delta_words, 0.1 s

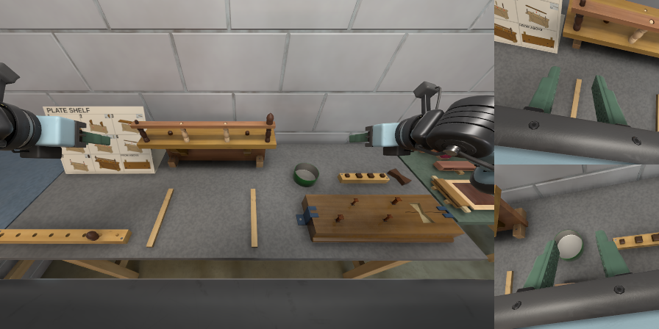R 323 284 365, -6 67 74, 100 0 8, 46. L -357 241 302, -1 72 69, 100 2 -1, 41. Base. Head 0 47. Camera 1399, 0 73 68, 100 0 0

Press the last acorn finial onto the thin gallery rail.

R right 0 tipaway 0 L left 37 down 21 near 22 tipaway 1 ccw 2 tipright 1 B500500500
